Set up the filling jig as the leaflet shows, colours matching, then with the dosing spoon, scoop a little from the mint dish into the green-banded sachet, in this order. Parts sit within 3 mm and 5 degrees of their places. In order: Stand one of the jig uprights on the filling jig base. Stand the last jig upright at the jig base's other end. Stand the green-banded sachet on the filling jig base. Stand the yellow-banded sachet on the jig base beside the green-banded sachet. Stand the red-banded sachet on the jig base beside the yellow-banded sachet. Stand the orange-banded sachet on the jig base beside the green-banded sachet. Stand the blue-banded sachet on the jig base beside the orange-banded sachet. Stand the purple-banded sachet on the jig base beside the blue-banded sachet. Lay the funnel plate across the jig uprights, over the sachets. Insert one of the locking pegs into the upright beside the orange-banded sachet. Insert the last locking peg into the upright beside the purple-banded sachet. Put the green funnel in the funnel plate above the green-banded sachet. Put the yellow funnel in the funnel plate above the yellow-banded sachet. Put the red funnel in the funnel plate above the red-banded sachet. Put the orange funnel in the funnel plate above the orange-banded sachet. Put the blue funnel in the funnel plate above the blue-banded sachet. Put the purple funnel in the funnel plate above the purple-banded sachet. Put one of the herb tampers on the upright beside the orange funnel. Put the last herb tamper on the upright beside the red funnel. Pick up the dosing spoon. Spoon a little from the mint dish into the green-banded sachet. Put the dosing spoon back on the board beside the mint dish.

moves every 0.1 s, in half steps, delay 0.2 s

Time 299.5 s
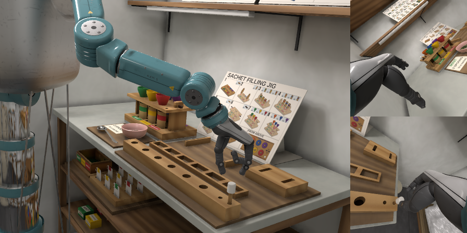C515 R543591467500600500600500509020t515522624i515571626m507543574e455521484 L381566671549586514418551477096t515512623i521394624m504394625e289540608

hold
hold
hold
R500516500
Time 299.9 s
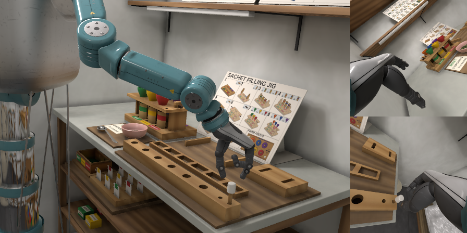C515 R543592466500600500600500509020t515522624i515571626m507543574e455521485 L381566671549586514418551477096t515512623i521394624m504394625e289540608

R501530498
R500536500
R500532500500502500500
R500520500
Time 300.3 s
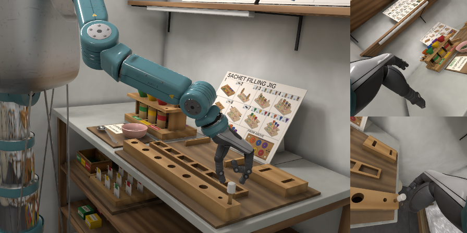C515 R543597466500600500600500509020t515522624i515571626m507543574e458523487 L381566671549586514418551477096t515512623i521394624m504394625e289540608

hold
hold
Rt500503500i500497500
Rt500508500i500491500
Rt500510500i500494500
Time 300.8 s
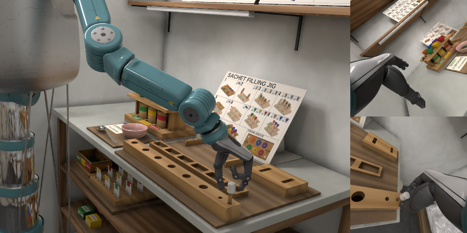C515 R543600466500600500600500508019t515523624i515570626m507543574e459524488 L381566671549586514418551477096t515512623i521394624m504394625e289540608

Rt500504500i500494500
Rt500503500i500496500
Rt500504499i500493498
Rt502518494i503481493m500500498
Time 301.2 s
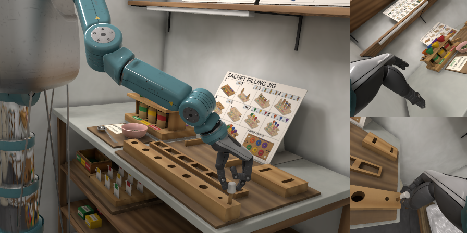C515 R543600466500600500600500508008t515530624i515563626m507543574e459524488 L381566671549586514418551477096t515512623i521394624m504394625e289540608

Rt503529488i505472487m500500497
Rt503529487m500500497
Rt503528488i505472487m500500497
Rt503527489i504472487m500500497
